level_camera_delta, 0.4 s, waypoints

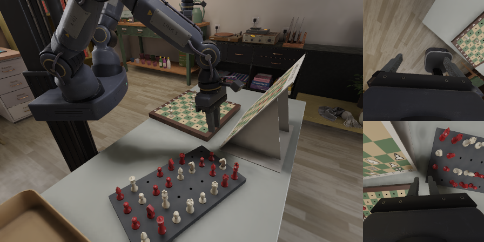R 97 353 509, 14 99 -10, -61 0 -79, 24. L 31 179 1185, 0 100 0, -2 0 -100, 110. Base. Camera 468, -1 55 84, 100 2 0

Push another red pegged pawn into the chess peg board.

R490511449500500500500 L500500500500500500500 B500500500
